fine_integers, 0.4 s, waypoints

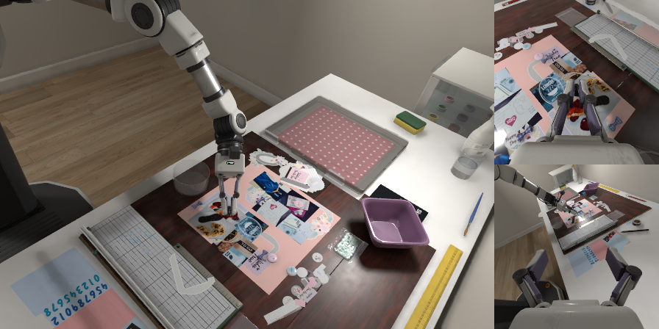R 605 -180 277, 30 88 -36, 90 -39 -21, 96. L 752 328 51, 59 -57 -57, -69 -72 0, 8. Camera 1099 -97 715, -43 59 -68, 74 67 11
60485,-18042,27726,-18432,-10248,-10651,9600,75179,32793,5070,23318,-9421,12183,794

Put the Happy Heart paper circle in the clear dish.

60488,-18058,27715,-18427,-10253,-10665,9600,70352,33201,7891,23982,-9755,11255,820
